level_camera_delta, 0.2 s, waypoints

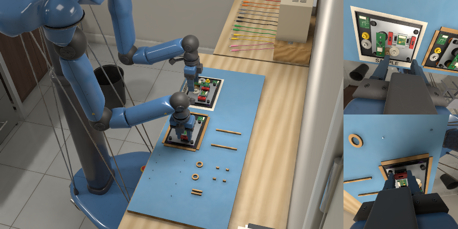R -34 1331 1237, 4 99 13, -95 1 30, 35. L 14 1296 1526, 2 100 -1, -31 0 -95, 60. Base. Camera 1400, -5 70 72, 100 7 0

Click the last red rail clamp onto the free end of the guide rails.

R500503501503500499465 L500500500 B500500500
